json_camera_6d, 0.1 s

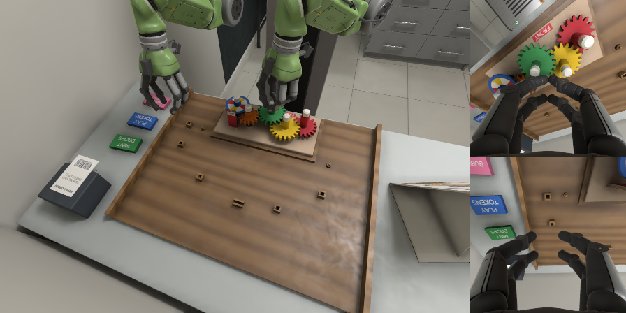R -182 -141 635, 0 73 68, 93 25 -26, 34, tips 18 -25 147, 18 25 146, -18 25 146, -18 -25 146. L 104 -143 625, -5 63 78, 57 66 -49, 0, tips 18 8 146, 18 -7 146, -18 -7 146, -18 8 146. Base. Camera 596, -9 -54 -84
{"right": {"position": [-0.182, -0.141, 0.635], "rotation": [0.358, -0.638, 0.682, 0.934, 0.246, -0.260], "gripper": 0.034, "thumb": [0.018, -0.025, 0.147], "index": [0.018, 0.025, 0.146], "middle": [-0.018, 0.025, 0.146], "ring": [-0.018, -0.025, 0.146]}, "left": {"position": [0.104, -0.143, 0.625], "rotation": [0.823, -0.416, 0.386, 0.566, 0.660, -0.494], "gripper": 0.000, "thumb": [0.018, 0.008, 0.146], "index": [0.018, -0.007, 0.146], "middle": [-0.018, -0.007, 0.146], "ring": [-0.018, 0.008, 0.146]}, "base": [0.000, 0.000, 0.000]}

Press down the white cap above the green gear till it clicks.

{"right": {"position": [-0.182, -0.141, 0.635], "rotation": [0.358, -0.638, 0.682, 0.934, 0.246, -0.261], "gripper": 0.034, "thumb": [0.018, -0.026, 0.147], "index": [0.018, 0.025, 0.146], "middle": [-0.018, 0.024, 0.146], "ring": [-0.018, -0.025, 0.146]}, "left": {"position": [0.090, -0.157, 0.639], "rotation": [0.823, -0.417, 0.386, 0.566, 0.662, -0.491], "gripper": 0.003, "thumb": [0.018, 0.009, 0.146], "index": [0.018, -0.010, 0.146], "middle": [-0.018, -0.010, 0.146], "ring": [-0.018, 0.010, 0.146]}, "base": [0.000, 0.000, 0.000]}
